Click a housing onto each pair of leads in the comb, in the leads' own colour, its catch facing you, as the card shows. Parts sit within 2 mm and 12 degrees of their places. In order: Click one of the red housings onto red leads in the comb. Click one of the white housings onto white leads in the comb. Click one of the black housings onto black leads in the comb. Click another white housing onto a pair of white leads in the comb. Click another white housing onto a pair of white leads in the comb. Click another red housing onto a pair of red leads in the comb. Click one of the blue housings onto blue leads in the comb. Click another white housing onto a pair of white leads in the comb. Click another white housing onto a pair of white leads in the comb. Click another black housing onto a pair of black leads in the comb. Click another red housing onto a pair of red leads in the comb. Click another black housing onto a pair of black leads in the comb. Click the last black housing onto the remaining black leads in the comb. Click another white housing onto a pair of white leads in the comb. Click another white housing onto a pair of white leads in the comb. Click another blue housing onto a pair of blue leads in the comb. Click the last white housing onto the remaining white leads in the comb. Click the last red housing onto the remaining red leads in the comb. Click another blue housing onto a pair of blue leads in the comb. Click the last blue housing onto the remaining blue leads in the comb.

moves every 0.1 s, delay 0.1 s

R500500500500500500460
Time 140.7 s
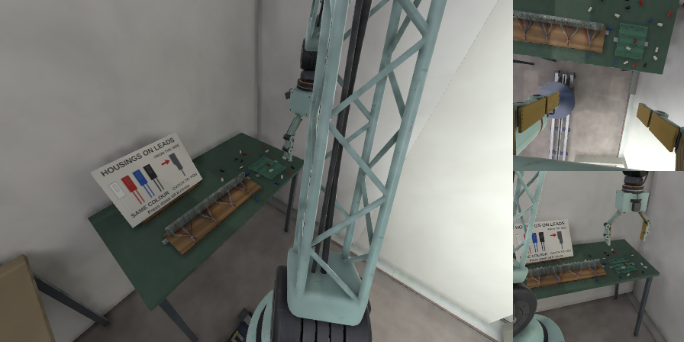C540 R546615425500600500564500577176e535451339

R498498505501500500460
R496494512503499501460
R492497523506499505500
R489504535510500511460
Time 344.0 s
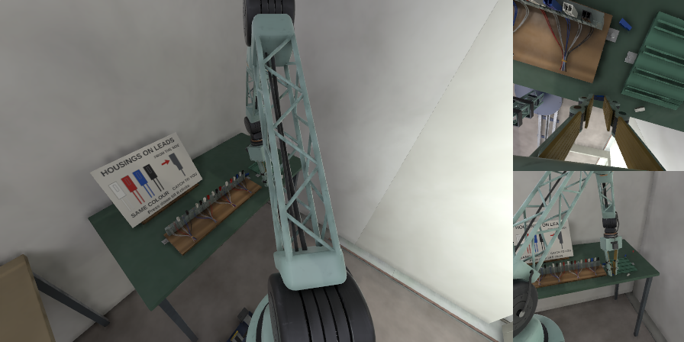C540 R519692456521596485553502585025e508508409

R501512501
R500508500501500500500
R500505500
R500502500
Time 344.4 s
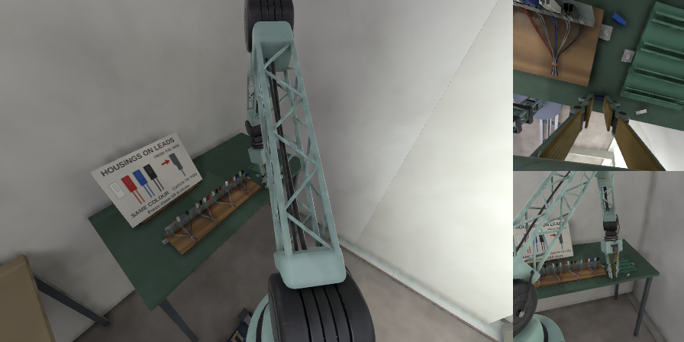C540 R519696457522597485556500583025e509512412

R500502500500500500510
R500501500500500500509
hold
hold
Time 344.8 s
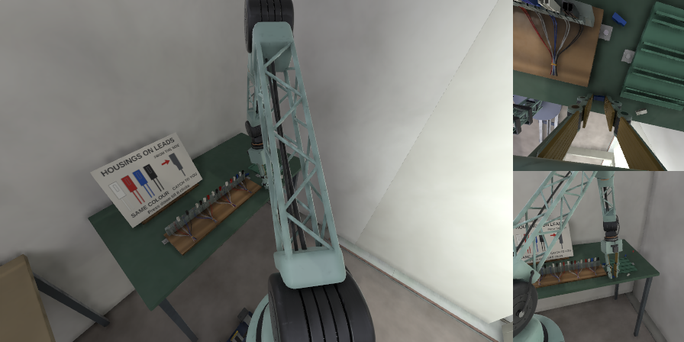C540 R519697457521597486556500583035e509512412

hold
R500497500
R500494500
R500490500
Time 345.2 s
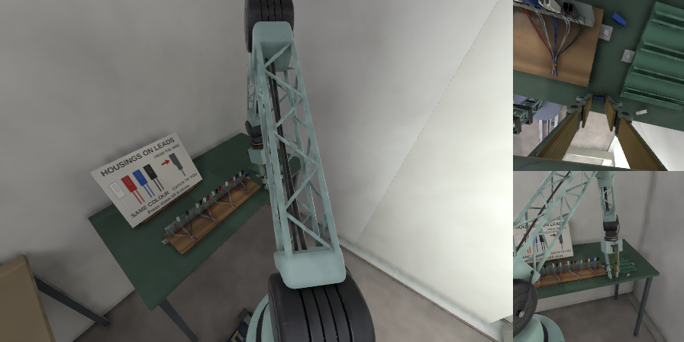C540 R519696457521597486556500583034e509512412

R500488500500499501500
R500489500499495505500
R500493500498490510485
R501497500497486514500
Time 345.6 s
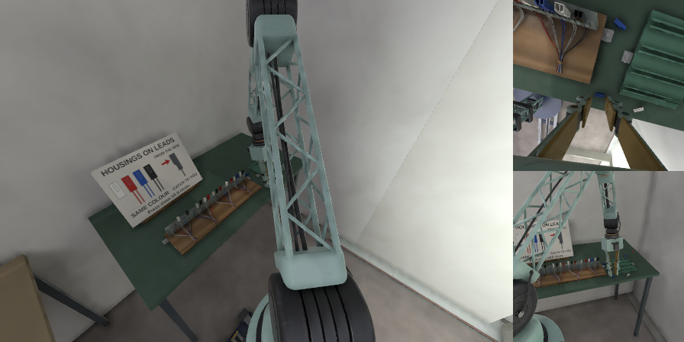C540 R519692457518597486552503585034e510508410

R500497500496484516500
R500497501496484517500
R500498502497483518500
R501498502497483519500
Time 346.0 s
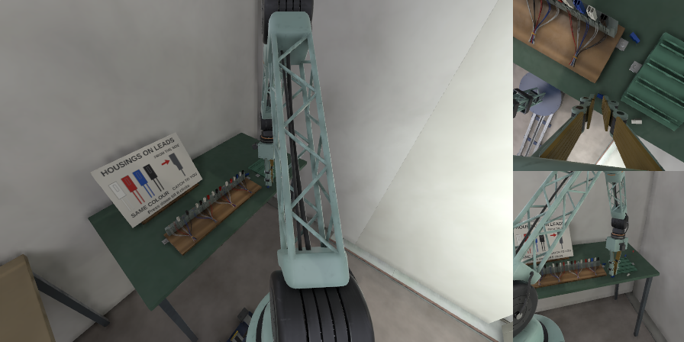C540 R519691457501599483530516594019e519507409

R501498501496482520500
R501498502496481521500
R501499502496480522500
R502499502496480522500
